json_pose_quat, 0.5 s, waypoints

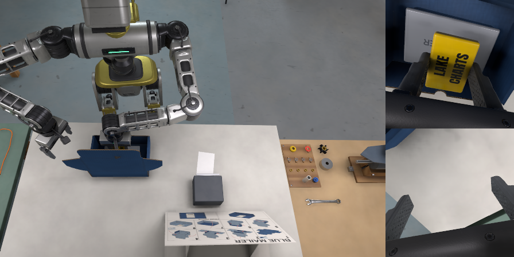R 340 -270 151, 0 0 -100, 87 -50 0, 105. L 374 -51 116, 0 -2 -100, -14 -99 2, 51. Base. Camera 863 78 1176, -45 16 -88, 17 98 9
{"right": {"position": [0.340, -0.270, 0.151], "rotation": [0.000, -0.865, -0.501, -0.001], "gripper": 0.105}, "left": {"position": [0.374, -0.051, 0.116], "rotation": [0.008, 0.998, -0.069, 0.000], "gripper": 0.051}, "base": [0.000, 0.000, 0.000]}

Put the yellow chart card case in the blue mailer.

{"left": {"position": [0.374, -0.050, 0.065], "gripper": 0.041}}
